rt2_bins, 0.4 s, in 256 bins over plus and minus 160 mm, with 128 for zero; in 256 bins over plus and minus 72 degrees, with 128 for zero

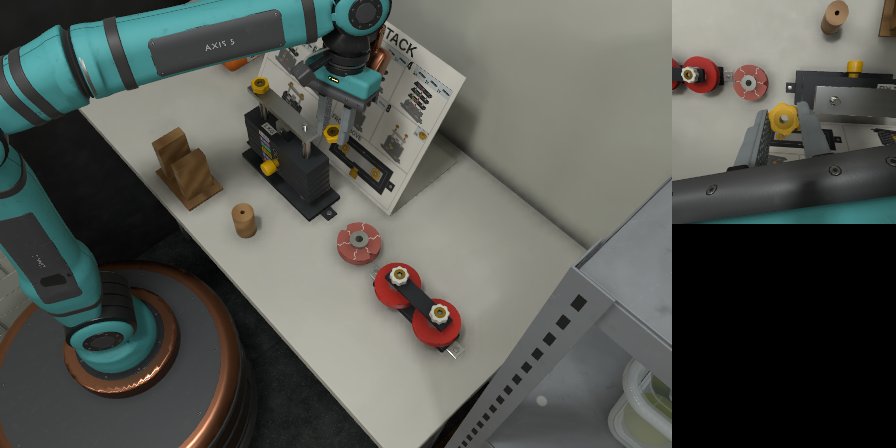R 387 -396 226, -29 1 -96, 14 99 -3, 29. Camera -195 -677 1001, 47 22 -85, 43 -91 0

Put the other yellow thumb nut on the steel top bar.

0 130 158 132 131 135 161 226
